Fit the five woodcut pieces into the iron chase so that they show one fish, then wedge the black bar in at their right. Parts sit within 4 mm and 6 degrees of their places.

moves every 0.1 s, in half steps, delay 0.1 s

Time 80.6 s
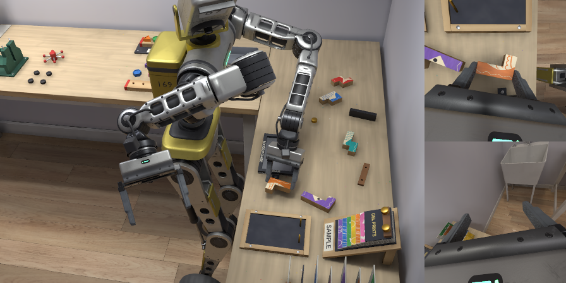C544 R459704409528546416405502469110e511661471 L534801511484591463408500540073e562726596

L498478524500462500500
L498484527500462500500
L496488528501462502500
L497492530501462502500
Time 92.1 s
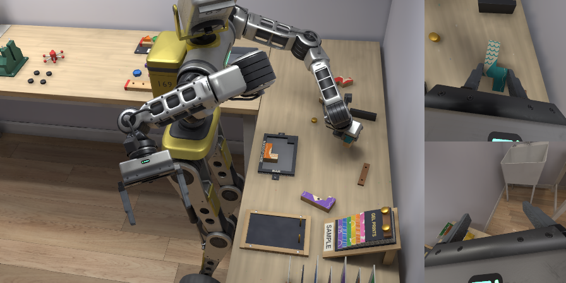C544 R459704409528546416405502469110e511661471 L597797560535585540576499436048e562732604

L473488502501536502500
L473492502500536500500
L473494502500538500500
L472494500500538500500e507482531
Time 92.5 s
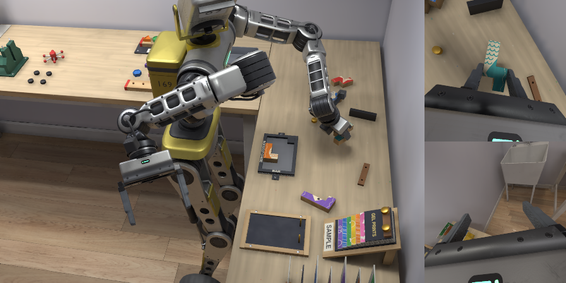C544 R459705409528546416405502469110e511661471 L592795560543585531559500419048e564730613

L473494502500538500500
L473496502500536500500
L472496500500536500500
L472498500501538502500
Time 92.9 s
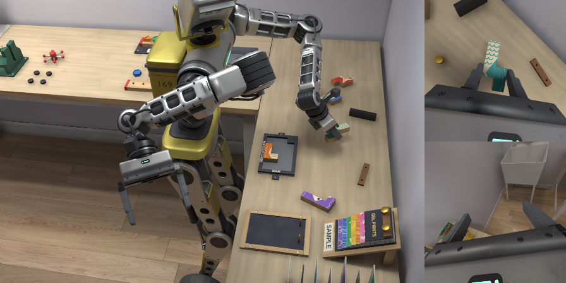C544 R459704409528546416405502469110e511661471 L585794560551585516531500405048e565727620

L472498500501538502500
L472498500500538500500
L472498500500538500500
L473500502500536500500
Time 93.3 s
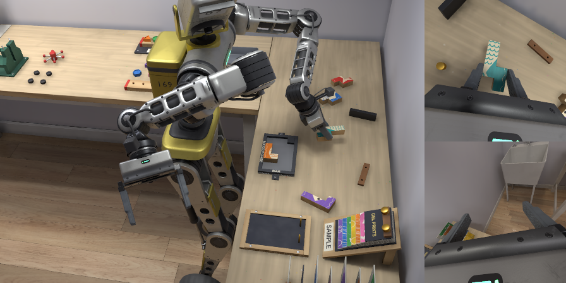C544 R459704409528546416405502469110e511661471 L579793560553585501502500400048e565725626

L472500500500536500500e499484526
L472500500500538500500e498484524
L472500500500538500500e498486527
L471500501500538500500e496488528
